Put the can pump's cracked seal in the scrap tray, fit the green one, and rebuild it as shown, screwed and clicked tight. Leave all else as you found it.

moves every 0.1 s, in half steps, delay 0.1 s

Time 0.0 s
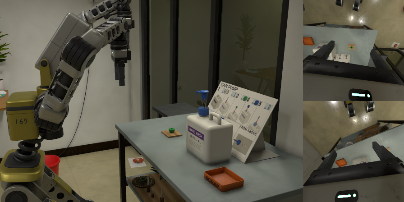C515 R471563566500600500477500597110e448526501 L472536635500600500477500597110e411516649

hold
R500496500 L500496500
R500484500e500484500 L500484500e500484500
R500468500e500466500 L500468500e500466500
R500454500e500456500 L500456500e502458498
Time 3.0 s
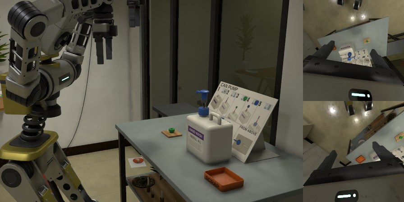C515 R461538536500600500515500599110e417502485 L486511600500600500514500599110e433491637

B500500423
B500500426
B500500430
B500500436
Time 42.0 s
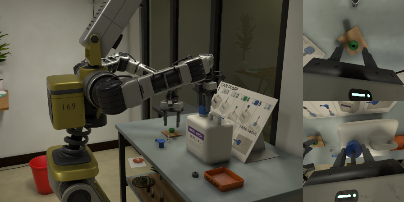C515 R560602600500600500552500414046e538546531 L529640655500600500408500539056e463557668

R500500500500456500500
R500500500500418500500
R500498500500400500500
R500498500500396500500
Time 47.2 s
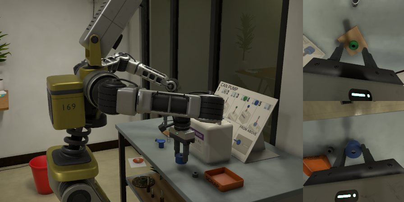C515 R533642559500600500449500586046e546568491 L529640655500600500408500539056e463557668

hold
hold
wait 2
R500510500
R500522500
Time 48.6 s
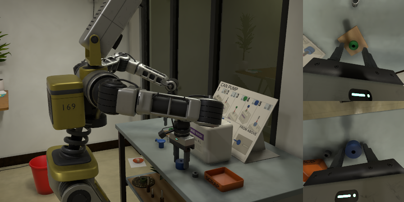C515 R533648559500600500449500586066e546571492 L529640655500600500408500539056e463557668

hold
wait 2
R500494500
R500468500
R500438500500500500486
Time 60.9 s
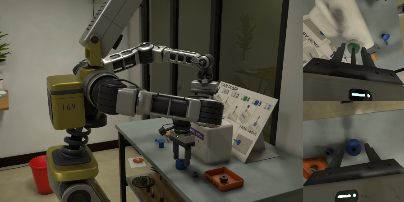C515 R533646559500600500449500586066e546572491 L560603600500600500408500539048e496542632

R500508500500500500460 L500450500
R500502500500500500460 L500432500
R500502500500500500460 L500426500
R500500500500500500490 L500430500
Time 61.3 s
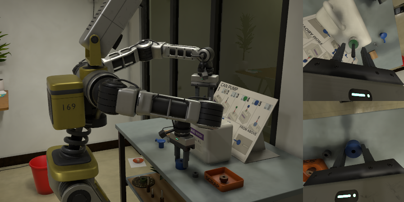C515 R533648560500600500449500586045e546573491 L560593600500600500408500539048e495538631

R500500500500500500490 L500444500
R500500500500500500490 L500468500
hold
hold
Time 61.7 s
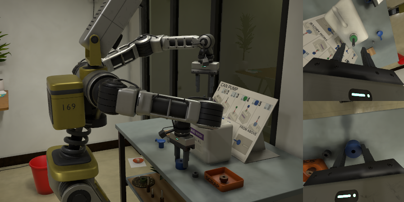C515 R533648560500600500449500586046e546573491 L560581600500600500408500539048e495533629

hold
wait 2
R500470500 L484480512500500500494
R500438500 L465466527
R500414500500498500500 L445488544e456478564
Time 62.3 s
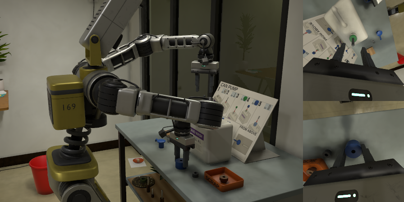C515 R533646560500600500449500586046e546572491 L559580601500600500408500539048e494532630

R500404500500494500500 L434522553e447492580
R500398500500494500500 L429538556e442504583
R500396500498494501500 L427540555e440510576
R503396503498494501500 L429546554
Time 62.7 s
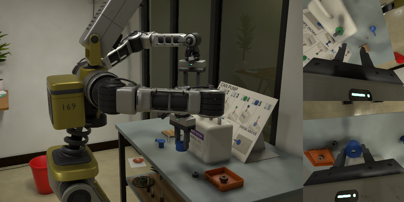C515 R533625560500600501447499585046e546561489 L546582611501600500408501539042e482530646

R509398511500494500500 L434552553
R516404524500494500500e497446518 L439562549
R523408534500492500500 L448572541
R532416545500490500500 L459582532
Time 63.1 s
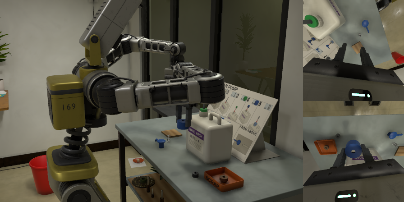C515 R535603562500600500443500582046e546550491 L531593623501600500408501539042e469535660

R540426556500490500500 L470590524
R547438566500490500500 L480596517e493538515
R551448574501490498500 L489598509e504536507
R554456577501492498500 L495598503e515536500
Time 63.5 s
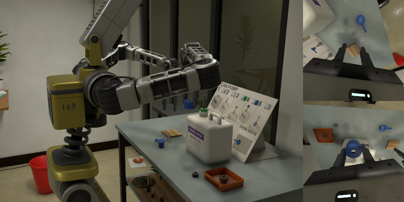C515 R543586574499600500436500577046e545542503 L524613628500600500408500539042e464543666

R554460577501492498500 L498594501
R553464574501490498500 L500576500
R550466571501492498500 L500556500
R540488556501494498500 L500536500
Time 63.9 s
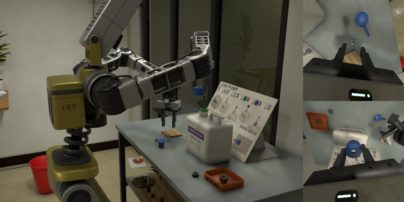C515 R554576591499600500431499572046e539538522 L523633629500600500408500539042e467551666

R527516535501496498500 L500520500
R517528520 L500508500
R510518509501498498500
R503508503 L500500500
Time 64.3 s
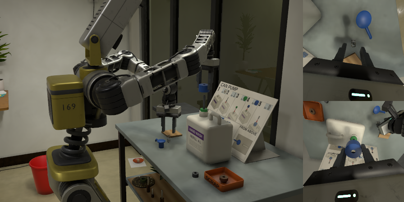C515 R560577599499600500429500570046e534539535 L523638629500600500408500539042e468554666

hold
hold
R500500500
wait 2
R500524500
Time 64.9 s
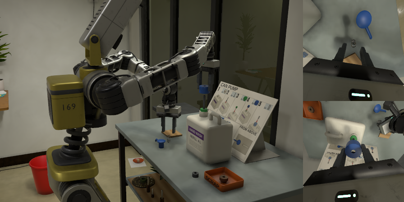C515 R561578600500600500428500570046e534540535 L523638629500600500408500539042e468554666

R500546500
R500548500
R500540500
R500542500
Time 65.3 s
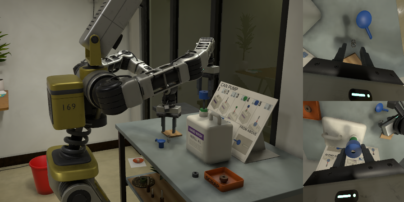C515 R561586600500600500428500570046e536543533 L523638629500600500408500539042e468554666

R500550500
R500546500
R500538500
R500532500
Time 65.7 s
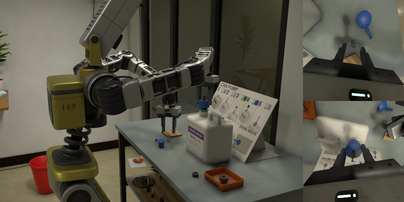C515 R561596600500600500428500570046e538548532 L523638629500600500408500539042e468554666

R500526500
R500516500
R500508500
hold
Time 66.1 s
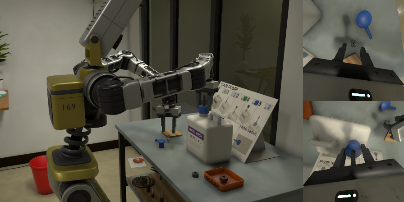C515 R561601600500600500428500570046e539551531 L523638629500600500408500539042e468554666

hold
R500502500500546500500
R500504500500592500500
R500504500500610500500
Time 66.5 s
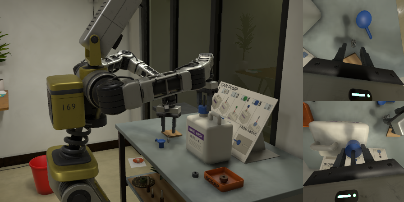C515 R561601600500600500446500584046e538551532 L523638629500600500408500539042e468554666

R500504500500612500500
R500504500500610500500
R500504500500610500500
R500504500500610500500
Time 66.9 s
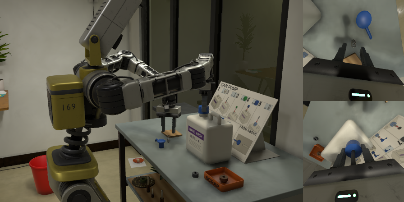C515 R561601600500600500526500597046e539551531 L523638629500600500408500539042e468554666

R499504502500612500500
R499504502500612500500
R499504502500610500500
R499504502500610500500e498490499
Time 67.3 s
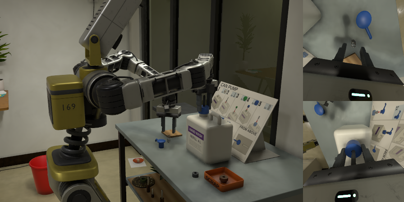C515 R561601600500600500589500546046e539550531 L523638629500600500408500539042e468554666

R501504502500612500500
R501504502500612500500
R501504502500610500500
R501504502500610500500
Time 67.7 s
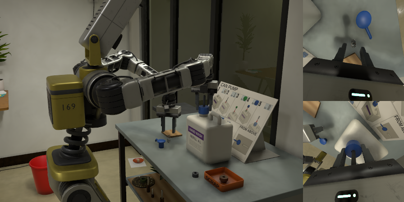C515 R560602600500600500594500466046e538548531 L523638629500600500408500539042e468554666

R501504502500612500500
R503504503500612500500
R503504503500610500500
R504504501500610500500
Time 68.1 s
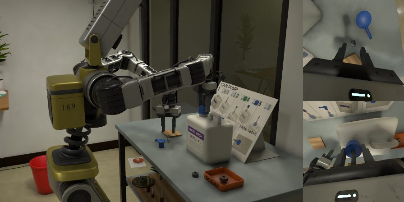C515 R560602600500600500538500408046e538548531 L523638629500600500408500539042e468554666

R504504501500612500500
R504504501500612500500
R504504501500612500500
R504504501500612500500
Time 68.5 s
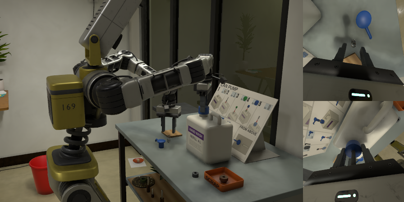C515 R560602600500600500458500409046e538547532 L523638629500600500408500539042e468554666

R504504499500610500500
R502504499500610500500
R502504499500606500500
R502504499500578500500
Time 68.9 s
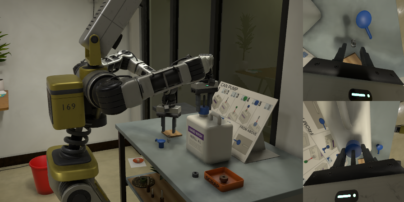C515 R560602600500600500405500469046e537545532 L523638629500600500408500539042e468554666

R502504499500544500512
R502504499500520500500
hold
hold
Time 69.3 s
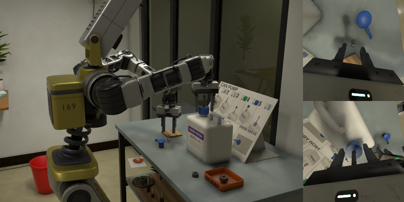C515 R561603600500600500400500499058e537545532 L523638629500600500408500539042e468554666

R500498500500492500500
R500500500500454500500
R500500500500416500500
R500500500500398500500
